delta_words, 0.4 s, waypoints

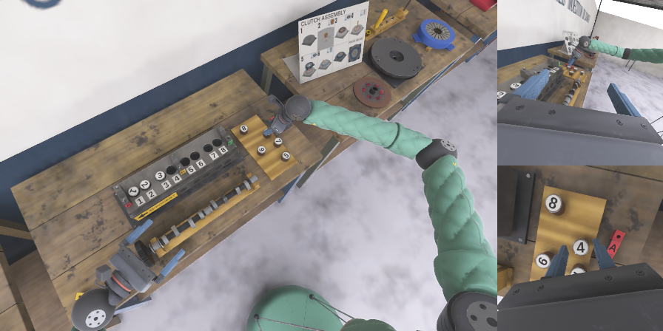R 160 912 573, -34 93 17, 45 0 89, 47. L -166 708 91, 63 7 77, 78 -3 -63, 110. Base. Camera 983, 7 91 40, 100 -8 0

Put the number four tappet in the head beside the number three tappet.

R left 2 down 26 near 2 L right 0
